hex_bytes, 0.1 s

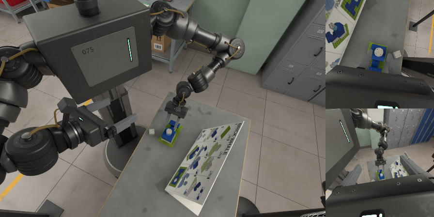R -116 387 264, 63 31 71, 77 -22 -60, 110. L 65 775 437, -25 85 -46, -89 -2 45, 42. Base. Camera 1715, 2 82 57, 100 -3 0

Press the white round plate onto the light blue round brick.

8008008008008008000007A08077628087FF7F5423800800800
